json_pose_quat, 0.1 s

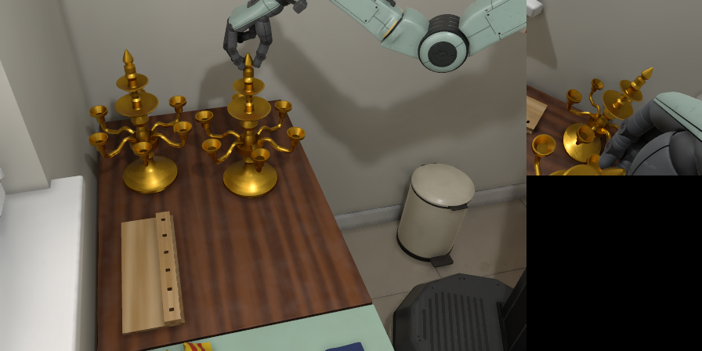R 799 -35 387, 0 0 -100, 99 16 0, 16, tips 19 38 148, 31 73 150, 8 74 150, -13 51 69. Base. Camera 554 1018 1009, 14 -72 -68, -98 -20 0
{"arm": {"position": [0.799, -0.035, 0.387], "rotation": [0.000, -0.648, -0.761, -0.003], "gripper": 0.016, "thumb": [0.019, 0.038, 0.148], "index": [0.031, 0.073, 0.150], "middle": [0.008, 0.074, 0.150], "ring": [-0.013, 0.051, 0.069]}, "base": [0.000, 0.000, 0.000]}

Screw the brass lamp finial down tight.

{"arm": {"position": [0.800, -0.034, 0.388], "rotation": [-0.004, -0.762, -0.647, 0.000], "gripper": 0.002, "thumb": [0.021, 0.052, 0.145], "index": [0.030, 0.067, 0.149], "middle": [0.007, 0.068, 0.147], "ring": [-0.013, 0.051, 0.067]}}
